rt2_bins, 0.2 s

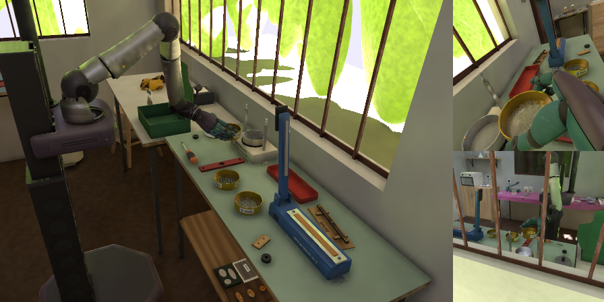R 607 -18 150, 84 -14 -53, -7 -99 15, 96, tips 18 -9 124, 22 112 122, 3 101 123, -13 97 122, -28 111 97. Base. Camera -1 -1207 803, 39 77 -50, 90 -43 3

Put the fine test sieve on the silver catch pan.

0 140 134 126 128 128 130 28 128 128 128 128 128 128 128 128 128 128 128 128 128 128 128 128 128 128
